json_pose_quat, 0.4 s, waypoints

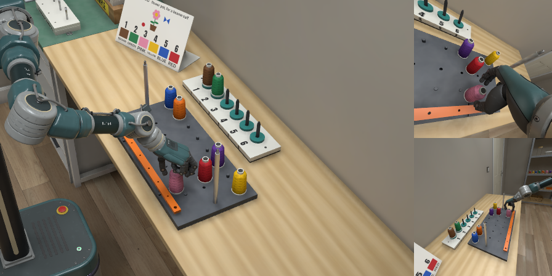R 381 -484 895, -1 1 -100, 92 -40 -1, 49, tips 15 15 124, 24 79 126, 6 79 125, -10 41 66, -21 39 59. Base. Camera -129 -1621 2140, 35 66 -67, 89 -45 2
{"arm": {"position": [0.381, -0.484, 0.895], "rotation": [0.008, -0.836, -0.549, 0.001], "gripper": 0.049, "thumb": [0.015, 0.015, 0.124], "index": [0.024, 0.079, 0.126], "middle": [0.006, 0.079, 0.125], "ring": [-0.010, 0.041, 0.066], "little": [-0.021, 0.039, 0.059]}, "base": [0.000, 0.000, 0.000]}

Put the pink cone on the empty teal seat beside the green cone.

{"arm": {"position": [0.382, -0.483, 0.883], "rotation": [0.007, -0.836, -0.549, 0.001], "middle": [0.006, 0.078, 0.125]}}
